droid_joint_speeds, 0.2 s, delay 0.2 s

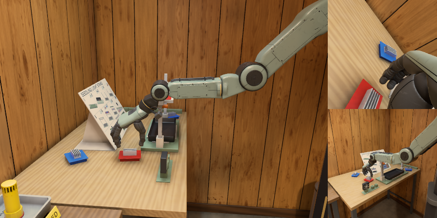R joints -72 37 49 -6 -48 -10, 312 700 71, 21 -3 -98, 16 99 0, 74, tips 19 10 149, 27 102 150, 5 103 150, -17 104 146. Torso joints 769. Base. Camera -667 800 489, 93 -23 -27, -24 -97 1

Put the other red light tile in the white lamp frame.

[0.00, 0.06, -0.31, -0.03, 0.25, 0.04, 0.36, 0.000, 0.000, 0.000, 0.000, 0.000, 0.000, 0.000, 0.000, 0.000, 0.000, 0.000, 0.000, 0.000, 0.000, 0.000, 0.00]
